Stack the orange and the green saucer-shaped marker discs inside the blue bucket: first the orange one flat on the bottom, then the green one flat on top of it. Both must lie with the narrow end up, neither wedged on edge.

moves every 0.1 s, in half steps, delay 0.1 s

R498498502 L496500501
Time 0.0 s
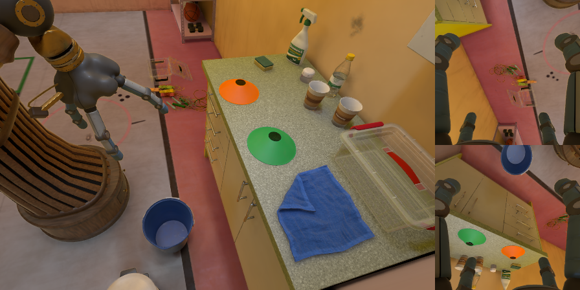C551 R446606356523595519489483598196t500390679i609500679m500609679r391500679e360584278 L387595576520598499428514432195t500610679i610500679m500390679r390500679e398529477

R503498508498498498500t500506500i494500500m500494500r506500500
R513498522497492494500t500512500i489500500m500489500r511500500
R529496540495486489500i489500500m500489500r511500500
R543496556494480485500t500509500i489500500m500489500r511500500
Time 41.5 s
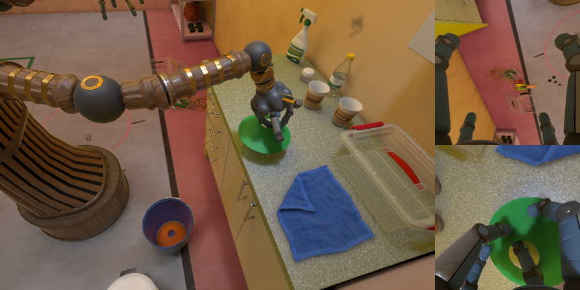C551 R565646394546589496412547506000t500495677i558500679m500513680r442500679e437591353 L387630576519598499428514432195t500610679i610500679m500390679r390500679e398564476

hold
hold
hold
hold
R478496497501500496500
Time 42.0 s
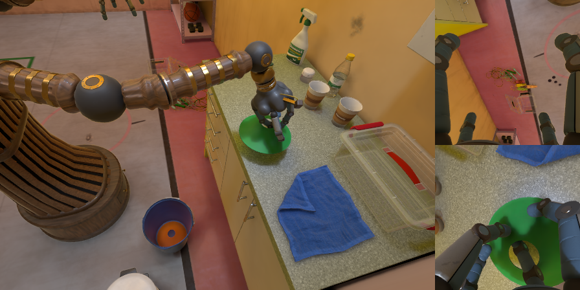C551 R566646394546589496412547506000t500495677i558500679m500513680r442500679e437591354 L387630576519598499428514432195t500610679i610500679m500390679r390500679e398564476

R459494493501500494500
R440496484499500492500
R425496484499500490500e465504413
R414500483499502490500e457502410
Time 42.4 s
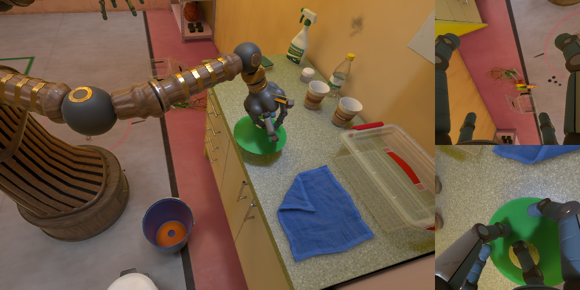C551 R556646392551586496415552506000t500495677i558500679m500513680r442500679e430592336 L387630576519598499428514432195t500610679i610500679m500390679r390500679e398564476

R404504481499502490500
R398510479499500490500
R394516476500500488500
R392526478499502490500e443524426 Le502504498
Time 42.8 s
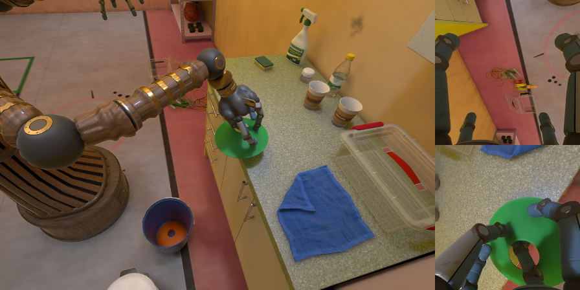C551 R536647387560580495420560506000t500495677i558500679m500513680r442500679e418595315 L387630576519598499428514432195t500610679i610500679m500390679r390500679e398564477

R394536478499502492500e444526434
R398544479499502492500e447536445
R404556481499502494500e450546453
R412566482501502496500e454548464
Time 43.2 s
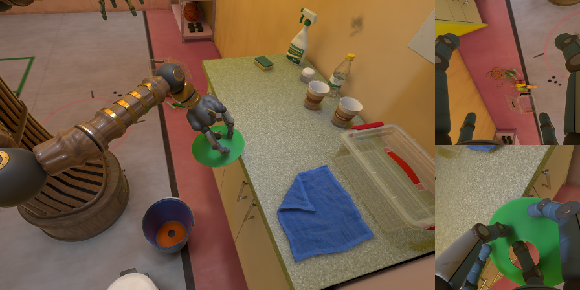C551 R516654383565575494425566507000t500495677i558500679m500513680r442500679e408600304 L387630576519598499428514432195t500610679i610500679m500390679r390500679e398564477

R421578484500502498500e457552470
R431586487500502500500
R443594491500502502500
R452598494499502504500
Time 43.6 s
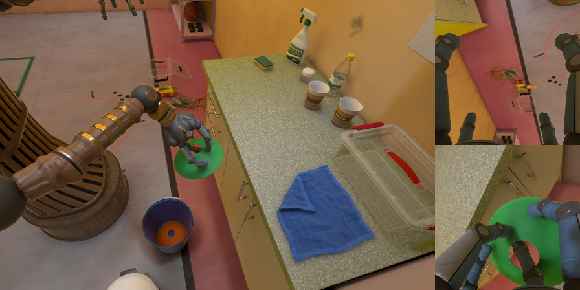C551 R497673379567574493427568509000t500495677i558500679m500513680r442500679e395614295 L387630576519598499428514432195t500610679i610500679m500390679r390500679e398564477

R458600495499502506500
R458600495501502508500
R459600493501502508500
R457600492501502508500
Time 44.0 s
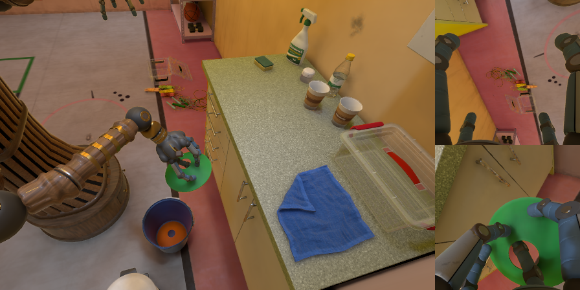C551 R488696378564576492424564510000t500495677i558500679m500513680r442500679e390626295 L387630576519598499428514432195t500610679i610500679m500390679r390500679e398564477

R456598494501502508500
R456598494501502510500
R455598492501502510500
R455596492500502512500e479546509
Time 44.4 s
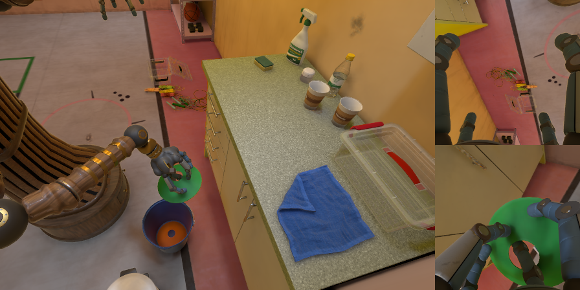C551 R479719376559581492420559511000t500495677i558500679m500513680r442500679e384637296 L387630576519598499428514432195t500610679i610500679m500390679r390500679e398564477

R453594492500502512500e482544512
R453592492500502514500e485538510
R457588492500502514500
R460574495500500512500
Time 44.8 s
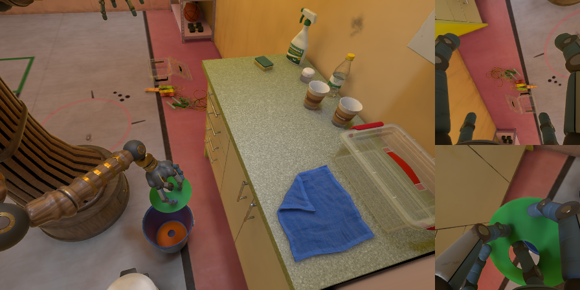C551 R469740374550586491415551513000t500495677i558500679m500513680r442500679e380646298 L387630576519598499428514432195t500610679i610500679m500390679r390500679e398564477

R470552496501500508500
R482530498501502506500
R490512499
hold
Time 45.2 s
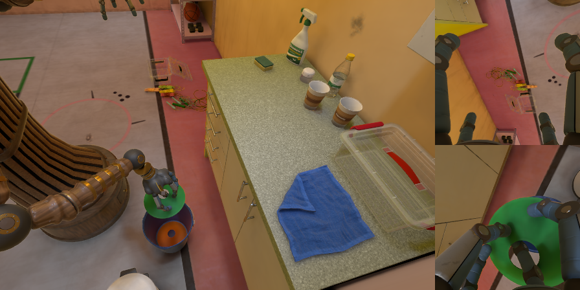C551 R464751373545589491412546514000t500495677i558500679m500513680r442500679e379648299 L387630576519598499428514432195t500610679i610500679m500390679r390500679e398564477

hold
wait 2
R500498502
R502498502
hold
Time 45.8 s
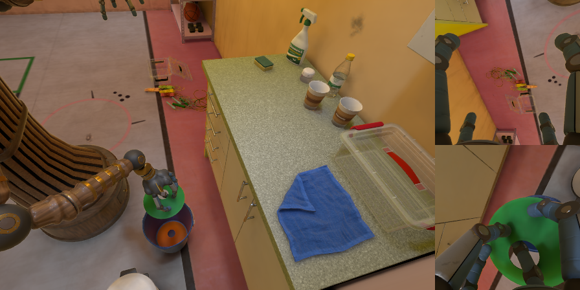C551 R464751373545589491412546514000t500495677i558500679m500513680r442500679e379648299 L387630576519598499428514432195t500610679i610500679m500390679r390500679e398564477

hold
hold
R498502500 L496504501
R498510500e502514502 L496512501e500514500
R498520502e502528502 L498522502e500524500
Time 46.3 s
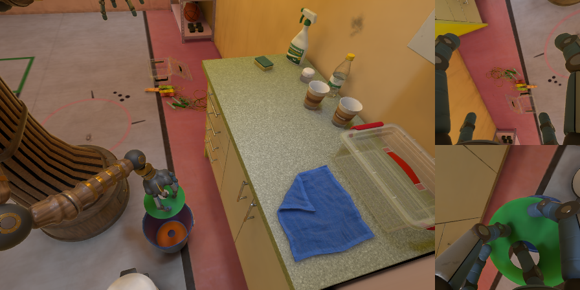C551 R464752373545589491412546514000t500495677i558500679m500513680r442500679e379649299 L386630576519598499428514432195t500610679i610500679m500390679r390500679e398565477

R498530502e502536502 L498532502e500536498
R500538500e504540502 L498540502e500542498
R498546500e503546504 L498548502e502550498
R498548502e503546504 L498550502e502550500
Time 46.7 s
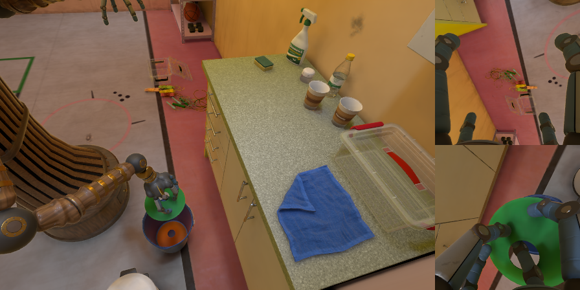C551 R464760373545589491412546514000t500495677i558500679m500513680r442500679e379658299 L387639576519598499428514432195t500610679i610500679m500390679r390500679e398574477

R498544502e503546504 L498546502e502548500
R498540500e502544502 L496542501e500544498
R498538500e502542502 L496540499e500544498
R498534500e504540502 L498538500e500542498
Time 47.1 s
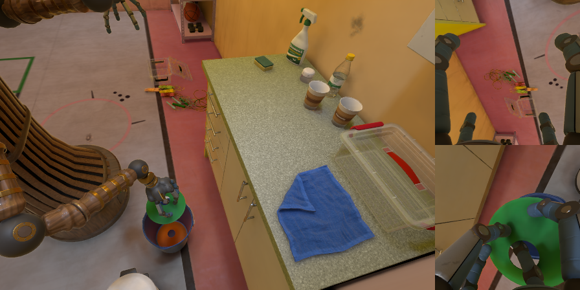C551 R464771373545589491412546514000t500495677i558500679m500513680r442500679e379668299 L387649576519598499428514432195t500610679i610500679m500390679r390500679e398583477

R498536502e504540502 L498538502e500542500
R500540502e503542504 L498542502e500544500
R500538502e504542502 L498540502e500542500
R498538500e504542502 L498540502e500544498
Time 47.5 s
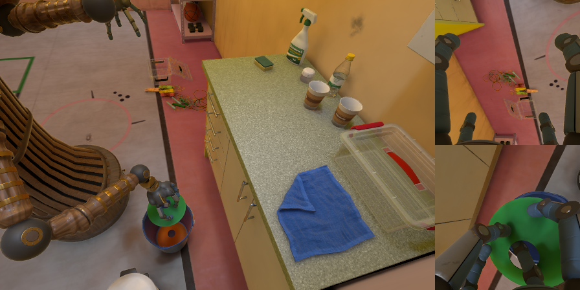C551 R464780373545589491412546514000t500495677i558500679m500513680r442500679e379677300 L387658576519598499428514432195t500610679i610500679m500390679r390500679e398592477

R498538500e502542502 L496540501e500544498
R498538500e502542502 L496540501e500544498
R500538500e504542502 L498540502e500544500
R498540502e504542502 L498542500e500546498
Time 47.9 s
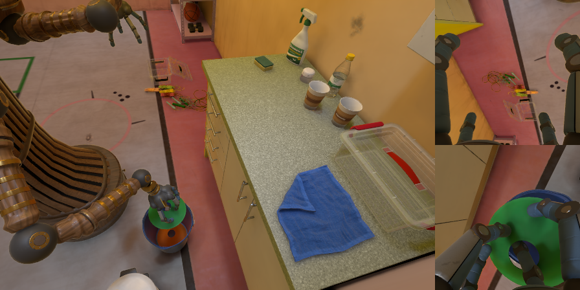C551 R464789373545589491412546514000t500495677i558500679m500513680r442500679e379686299 L386667576519598499428514432195t500610679i610500679m500390679r390500679e398602477

R498536502e504542502 L498538500e500544498
R498538500e502542502 L498538502e500544500
R500538500e502542502 L498540502e500542500
R500538502e504542502 L498542502e500542500
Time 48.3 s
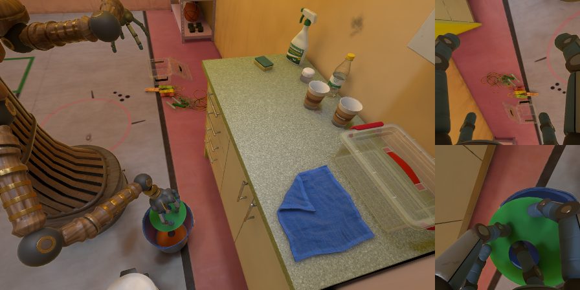C551 R464798373545589491412546514000t500495677i558500679m500513680r442500679e379695299 L387676576519598499428514432195t500610679i610500679m500390679r390500679e398611477

R498534500e504540501 L498536502e500542498
R498526500e502536498 L498528502e498538498
R500516500e502524500 L498518500e498524498
Re504510502 Le500512500
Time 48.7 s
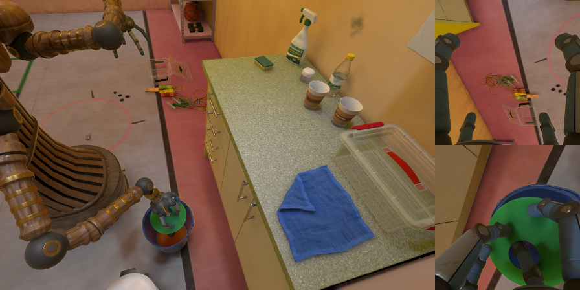C551 R464805373545589491412546514000t500495677i558500679m500513680r442500679e379702299 L387684576519598499428514432195t500610679i610500679m500390679r390500679e398618476

hold
hold
hold
R494516499
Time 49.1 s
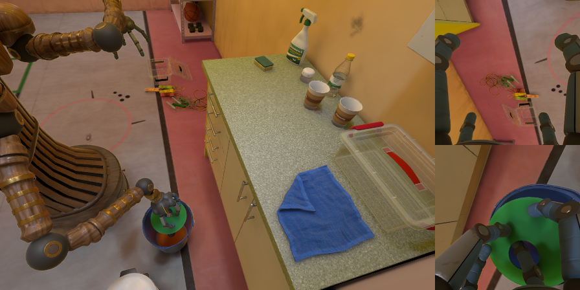C551 R464805373545589491412546514000t500495677i558500679m500513680r442500679e379702299 L387684576519598499428514432195t500610679i610500679m500390679r390500679e398618476

R488536498
R486562498
R488584496e489544525
R492596499500498500500e490552533
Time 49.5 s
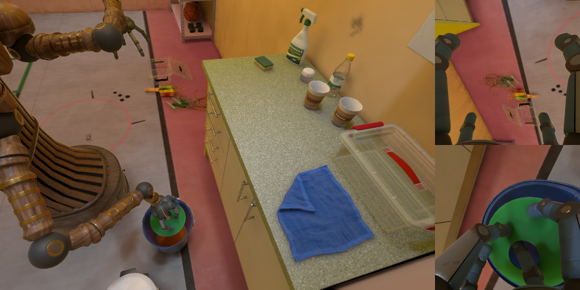C551 R462819373545589491412546514000t500495677i558500679m500513680r442500679e377709302 L387684576519598499428514432195t500610679i610500679m500390679r390500679e398618476

R494600499e493552539
R498600500e496552544
R498598502e498550546
R498596502e500550548
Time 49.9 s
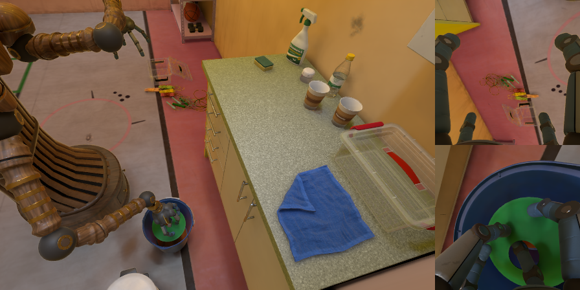C551 R461839372545589492412545513000t500495677i558500679m500513680r442500679e376717309 L387684576519598499428514432195t500610679i610500679m500390679r390500679e398618476

R500594500e499550552
R500592500e499548556
R500590500e500546559
R498584500e502542559
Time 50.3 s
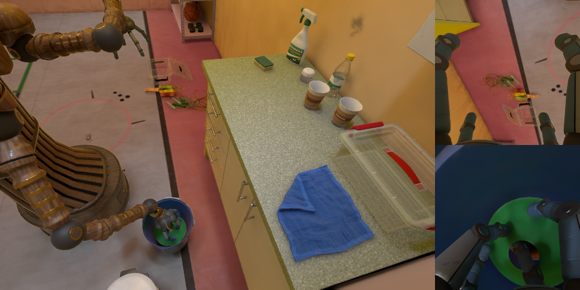C551 R462863373545589492412545513000t500495677i558500679m500513680r442500679e376730323 L387684576519598499428514432195t500610679i610500679m500390679r390500679e398618476

R498574500e503538557
R500558500e501530551
R500544500
R500534500
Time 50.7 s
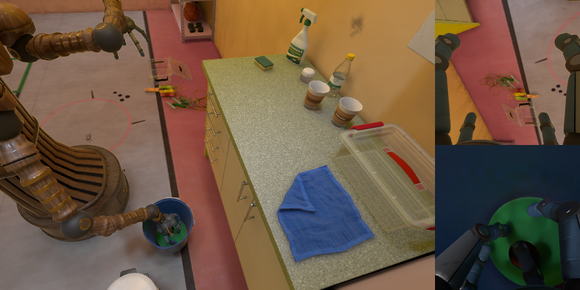C551 R461877373545589492412545513000t500495677i558500679m500513680r442500679e376736334 L387684576519598499428514432195t500610679i610500679m500390679r390500679e398618476

R500526500
R500522500
R498518502
R500508500
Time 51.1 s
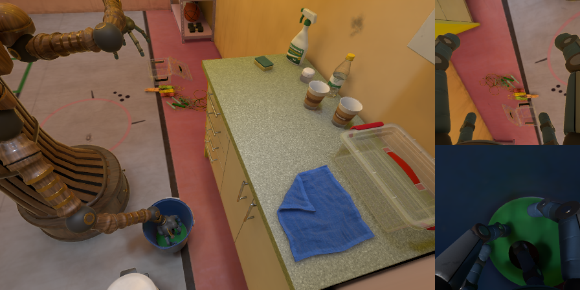C551 R461883373545589492412546513000t500495677i558500679m500513680r442500679e377739339 L387684576519598499428514432195t500610679i610500679m500390679r390500679e398618476

R500500498
hold
hold
Rt500488507m500503501
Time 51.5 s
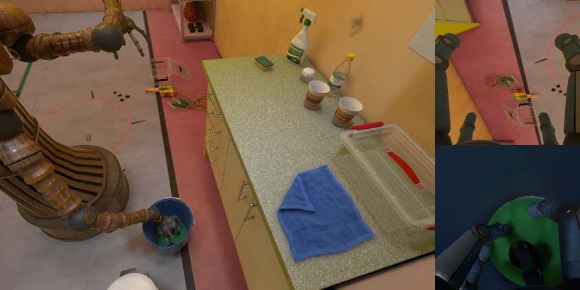C551 R461883373545589492412546513000t500495677i558500679m500513680r442500679e377739340 L387684576519598499428514432195t500610679i610500679m500390679r390500679e398618476

Rt500495502
Rt500495502
Rt500495502m500503501
R500498500t500495502
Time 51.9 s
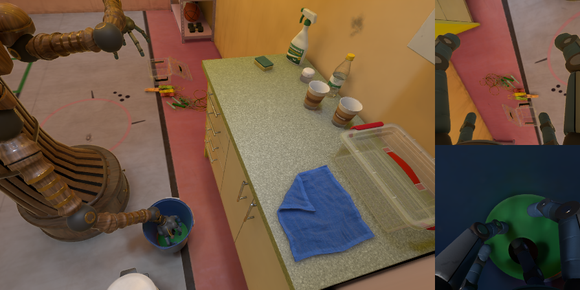C551 R461883373545589492412546513007t500488680i558500679m500515680r442500679e377739339 L387684576519598499428514432195t500610679i610500679m500390679r390500679e398618476

Rt500495502
Rt500496500m500503500
Rt500498499
Rt500497500
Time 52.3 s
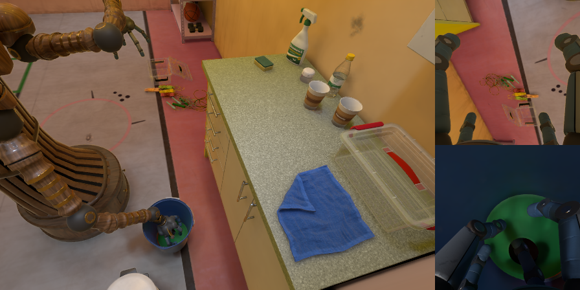C551 R461883373545589492412546513014t500483682i558500679m500516680r442500679e377739339 L387684576519598499428514432195t500610679i610500679m500390679r390500679e398618476

Rt500494502
Rt500492503
Rt500493502m500500501
R498498500500500502500t500494501m500498500
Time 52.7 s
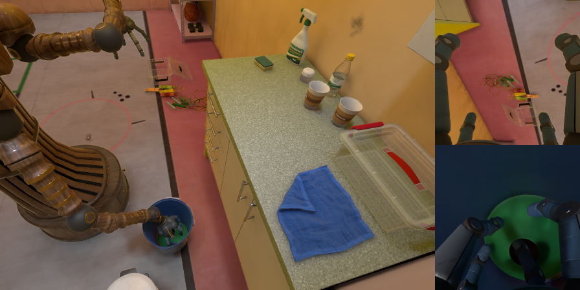C551 R461883373545589492412546513021t500475684i558500679m500516680r442500679e377739339 L387684576519598499428514432195t500610679i610500679m500390679r390500679e398618476

R496496499503500510500t500494501m500497500
R494492499506500517500t500493502m500498500
R488494500504500517500t500492502m500499500
R481498504502500516500t500492502m500501500
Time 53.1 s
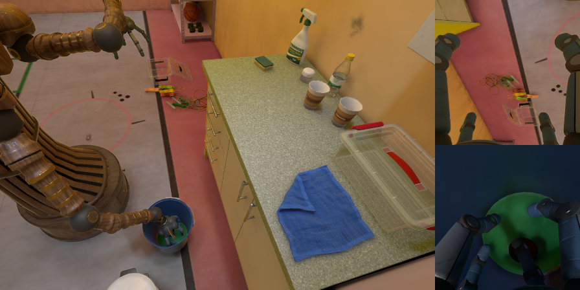C551 R459883373536593494408537514027t500468686i558500679m500514680r442500679e382735338 L387684576519598499428514432195t500610679i610500679m500390679r390500679e398618476

R481504504502500514500
R484504500502500512500t500497500
R484500502m500501500
R484494502499500504500
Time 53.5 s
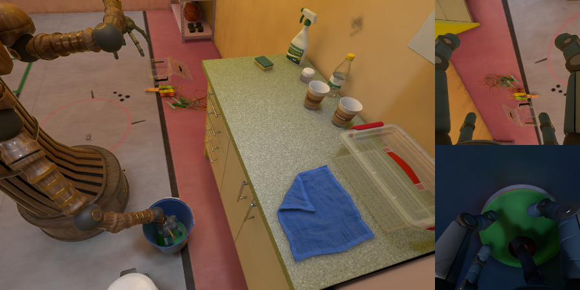C551 R455884373528596496405528515034t500462686i558500679m500516680r442500679e385733338 L387684576519598499428514432195t500610679i610500679m500390679r390500679e398618476

R484488502
R486480502t500505498
R486474502t500506497m500501500
R488468500500500498500t500506497m500502500
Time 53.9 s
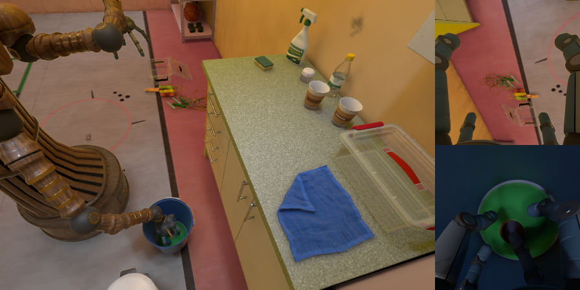C551 R452880374527596495405528515031t500466685i558500679m500516680r442500679e384732333 L387684576519598499428514432195t500610679i610500679m500390679r390500679e398618476

R494460501501500496500t500505497
R498458500499500494500t500505497
R500472500t500505497m500500499
Rt500504497
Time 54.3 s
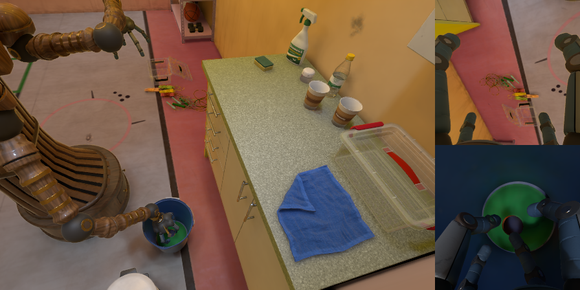C551 R451873374531595495406531515026t500472681i558500679m500517680r442500679e381729326 L387684576519598499428514432195t500610679i610500679m500390679r390500679e398618476

L498500502
R500498500
R500494500t500488500i479500500m500516501r521500500
R502482500t500482500i485500500m500526500r515500500
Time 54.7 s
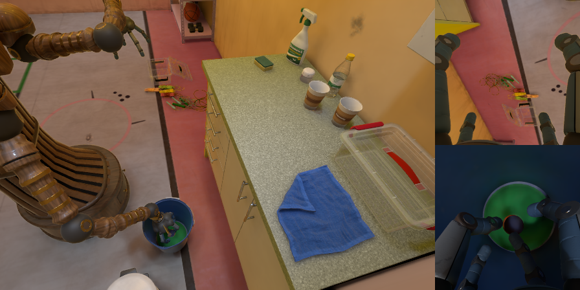C551 R452872374531595495406531515026t500473679i555500679m500519679r445500679e381729326 L387684576519598499428514432195t500610679i610500679m500390679r390500679e398618476

R506466499t500479500i493500500m500528500r507500500
R512442498t500481500i508500499m500526500r492500499e502474468
R514420498500500498500t500482500i516500499m500523500r484500499
R514406498501500496500t500482500i518500500m500521500r482500500
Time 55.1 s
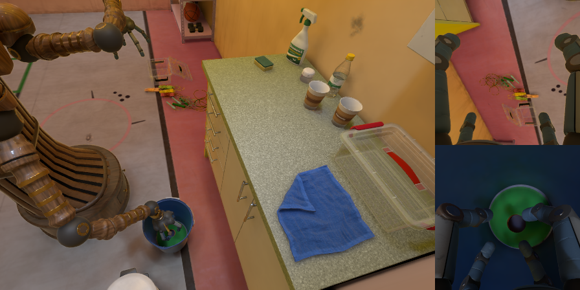C551 R453863374531595495406531515078t500450679i549500679m500547679r451500679e381726322 L387684576519598499428514432195t500610679i610500679m500390679r390500679e398618476

R514402500501500496500i513500500r487500500
R514400500499500494500
R512398500499500494500e497458459
R510396501499500494500
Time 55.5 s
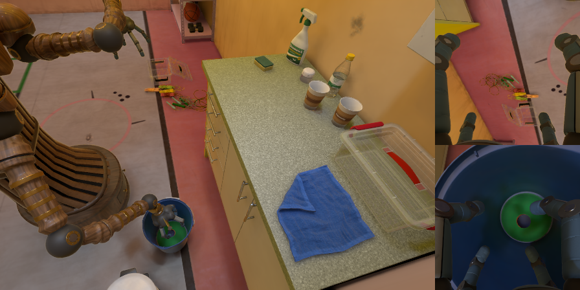C551 R457839373536593494408536515110t500435679i564500679m500564679r436500679e381713308 L387684576519598499428514432195t500610679i610500679m500390679r390500679e398618476

R508396501499500492500
R508398501499500490500
R508400499497500492500
R508406501497500492500e497466475
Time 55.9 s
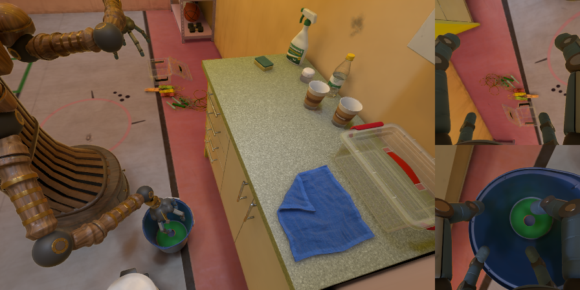C551 R459816373542591493410542514110t500435679i564500679m500565679r436500679e380703300 L387684576519598499428514432195t500610679i610500679m500390679r390500679e398618476

R506416501499500492500
R502436500499500494500
R502458502499500496500
R502478502
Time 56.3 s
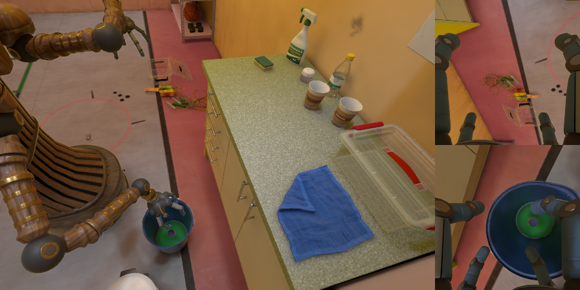C551 R460802373546589492413546514110t500435679i564500679m500565679r436500679e379698296 L387684576519598499428514432195t500610679i610500679m500390679r390500679e398618476

hold
hold
hold
hold
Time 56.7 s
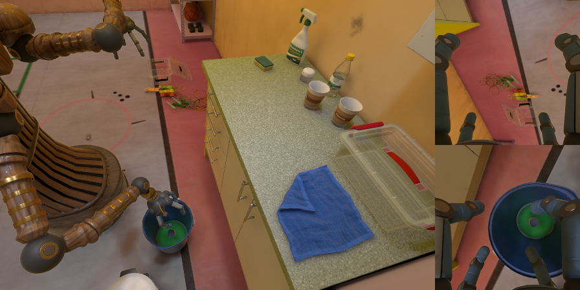C551 R460801373546589492413547514110t500435679i564500679m500565679r436500679e380697296 L387684576519598499428514432195t500610679i610500679m500390679r390500679e398618476

hold
hold
hold
hold
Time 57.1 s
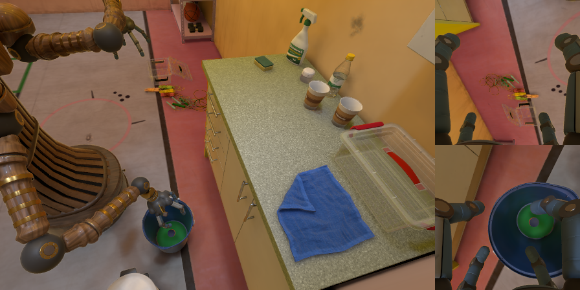C551 R460801373546589492413547514110t500435679i564500679m500565679r436500679e380697296 L387684576519598499428514432195t500610679i610500679m500390679r390500679e398618476

hold
hold
hold
hold
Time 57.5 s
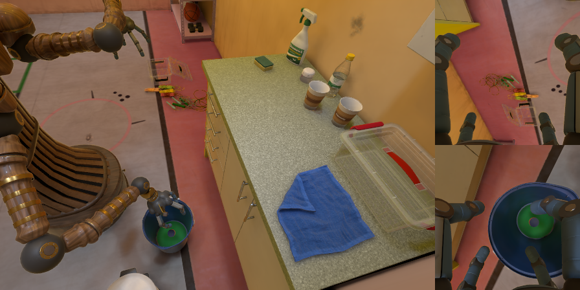C551 R460801373546589492413547514110t500435679i564500679m500565679r436500679e380697296 L387684576519598499428514432195t500610679i610500679m500390679r390500679e398618476

done
